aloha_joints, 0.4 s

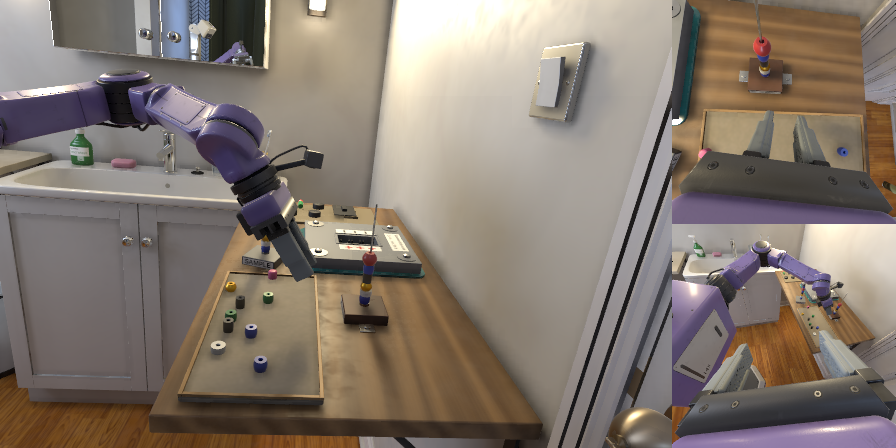R joints 125 61 99 107 131 83 -74, 365 -85 1278, -6 86 -50, 95 21 25, 94. L joints 123 67 55 101 56 74 32, 604 395 958, 52 15 -84, 27 -96 0, 30. Torso joints 685. Camera 820 -150 1216, -29 91 -31, 94 33 9
[2.153, 1.171, 0.967, 1.763, 0.969, 1.288, 0.560, 0.32, 2.174, 1.061, 1.734, 1.875, 2.288, 1.457, -1.292, 1.00, 0.685]

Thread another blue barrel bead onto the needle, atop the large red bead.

[2.115, 1.137, 0.945, 1.964, 0.872, 1.288, 0.768, 0.32, 2.175, 1.060, 1.734, 1.876, 2.288, 1.456, -1.290, 1.00, 0.685]
